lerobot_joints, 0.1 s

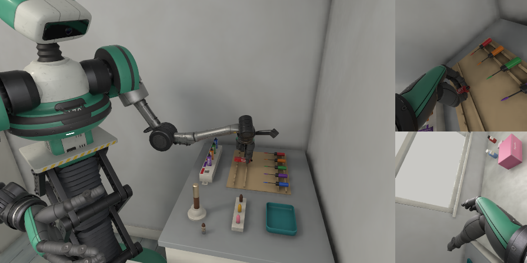R joints 0 10 0 125 32 -35 93, 536 -148 301, 59 79 17, 79 -53 -31, 96, tips 15 -12 123, 21 106 124, 4 106 125, -13 107 122, -28 104 102. L joints 24 12 28 84 142 106 -101, 384 549 46, -3 -2 -100, 51 -86 0, 12, tips 15 -32 124, 24 -59 125, 6 -60 125, -9 -40 60, -21 -40 55. Torso joints 312. Base. Camera 896 -253 610, -65 64 -42, 72 70 -4
{"right_j1.pos": 0.3, "right_j2.pos": 10.0, "right_j3.pos": -0.2, "right_j4.pos": 124.9, "right_j5.pos": 31.6, "right_j6.pos": -35.4, "right_j7.pos": 93.5, "right_grip.pos": 100, "right_thumb_x.pos": 15.0, "right_thumb_y.pos": -11.9, "right_thumb_z.pos": 123.1, "right_index_x.pos": 21.1, "right_index_y.pos": 105.6, "right_index_z.pos": 124.2, "right_middle_x.pos": 3.9, "right_middle_y.pos": 106.2, "right_middle_z.pos": 125.3, "right_ring_x.pos": -12.6, "right_ring_y.pos": 106.7, "right_ring_z.pos": 121.6, "right_little_x.pos": -28.1, "right_little_y.pos": 104.4, "right_little_z.pos": 102.2, "left_j1.pos": 23.7, "left_j2.pos": 12.0, "left_j3.pos": 27.7, "left_j4.pos": 83.7, "left_j5.pos": 142.2, "left_j6.pos": 105.7, "left_j7.pos": -100.9, "left_grip.pos": 12, "left_thumb_x.pos": 15.0, "left_thumb_y.pos": -32.3, "left_thumb_z.pos": 124.3, "left_index_x.pos": 24.3, "left_index_y.pos": -58.6, "left_index_z.pos": 125.3, "left_middle_x.pos": 5.7, "left_middle_y.pos": -59.7, "left_middle_z.pos": 125.0, "left_ring_x.pos": -9.4, "left_ring_y.pos": -39.9, "left_ring_z.pos": 60.5, "left_little_x.pos": -21.0, "left_little_y.pos": -39.7, "left_little_z.pos": 54.6, "t1.pos": 312.0, "forward.pos": 0.0, "left.pos": 0.0, "turn_left.pos": 0.0}

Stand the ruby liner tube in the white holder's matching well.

{"right_j1.pos": 0.3, "right_j2.pos": 10.0, "right_j3.pos": -0.2, "right_j4.pos": 124.9, "right_j5.pos": 31.6, "right_j6.pos": -35.4, "right_j7.pos": 93.5, "right_grip.pos": 100, "right_thumb_x.pos": 14.9, "right_thumb_y.pos": -11.9, "right_thumb_z.pos": 123.1, "right_index_x.pos": 21.1, "right_index_y.pos": 105.6, "right_index_z.pos": 124.3, "right_middle_x.pos": 3.9, "right_middle_y.pos": 106.2, "right_middle_z.pos": 125.3, "right_ring_x.pos": -12.6, "right_ring_y.pos": 106.7, "right_ring_z.pos": 121.6, "right_little_x.pos": -28.1, "right_little_y.pos": 104.3, "right_little_z.pos": 102.2, "left_j1.pos": 23.3, "left_j2.pos": 11.8, "left_j3.pos": 27.6, "left_j4.pos": 84.4, "left_j5.pos": 142.1, "left_j6.pos": 105.6, "left_j7.pos": -100.7, "left_grip.pos": 0, "left_thumb_x.pos": 16.9, "left_thumb_y.pos": -49.3, "left_thumb_z.pos": 118.9, "left_index_x.pos": 22.5, "left_index_y.pos": -49.2, "left_index_z.pos": 121.7, "left_middle_x.pos": 5.4, "left_middle_y.pos": -52.1, "left_middle_z.pos": 121.4, "left_ring_x.pos": -9.9, "left_ring_y.pos": -40.4, "left_ring_z.pos": 57.8, "left_little_x.pos": -20.9, "left_little_y.pos": -40.4, "left_little_z.pos": 52.8, "t1.pos": 312.0, "forward.pos": 0.0, "left.pos": 0.0, "turn_left.pos": 0.0}
